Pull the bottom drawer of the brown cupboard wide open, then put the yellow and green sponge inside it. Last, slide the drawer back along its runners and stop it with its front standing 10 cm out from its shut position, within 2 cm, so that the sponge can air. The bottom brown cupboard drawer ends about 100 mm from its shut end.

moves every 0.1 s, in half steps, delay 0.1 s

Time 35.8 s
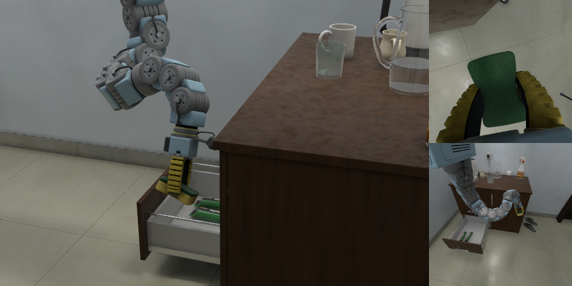C524 R478684581486592462475460412046e440637636

R516560586
R517562587504502498500
R519560589506502497500
R520560587
R519558586503502497500
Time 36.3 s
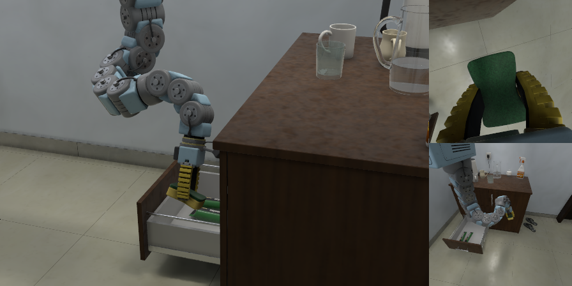C524 R483702606487593465474463411046e439648651

R519558589e500528544
R520556590504502498500e503524538
R517558593e504530542
R517556593e508522532
R516556594504500498500e509518525
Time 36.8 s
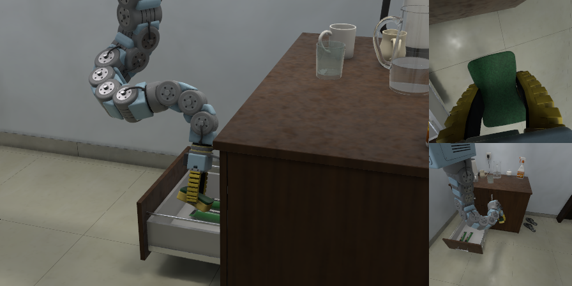C524 R488718631487593467472464411046e440655662

R519554591e512528531
R517552593e517536535
R515550593e518536533
R511546585
R510544580
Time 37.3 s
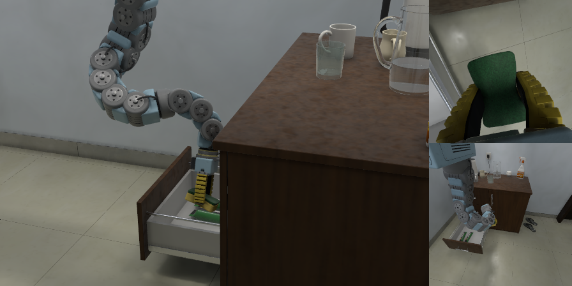C524 R492733656488594468472465410046e445664671

R510542580
R511542582e512544555
R510542586503500497500e501552578
R505546595504500496500e493548584
R499550595505500494500e491536568
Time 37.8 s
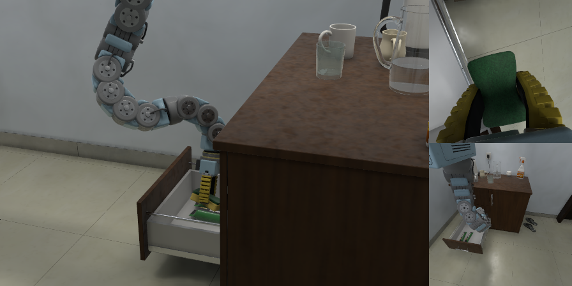C524 R495746679489594468472466410046e448677687

R498554593507498490500
R499558592509498484500
R495566588512498478500
R496578575516498474500
R495588558517498473500
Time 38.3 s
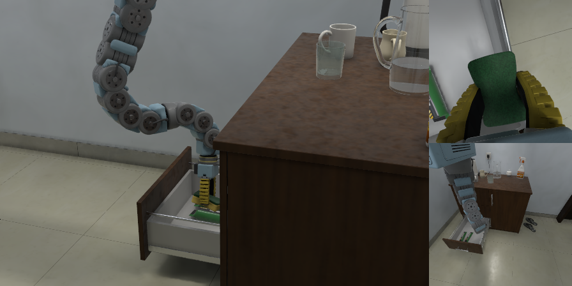C524 R494761702499596473470474408046e444683698

R496594540516498474500
R498596528516498474500
R499590518513498477500
R500580506512498481500
R500574500509500484500
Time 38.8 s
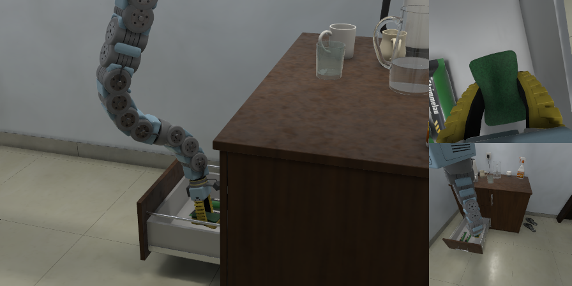C524 R493787714520597484468491406046e438691705

R501566496508500488500
R504554498507500493500
R501542493504500496500
R504532493503500497530
R501520496
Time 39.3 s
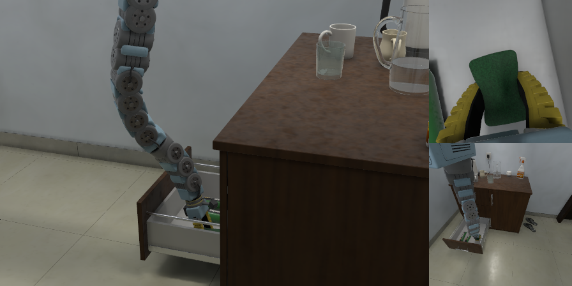C524 R493805714530595489468499405046e443697710

hold
R500502497
R500502497
hold
hold
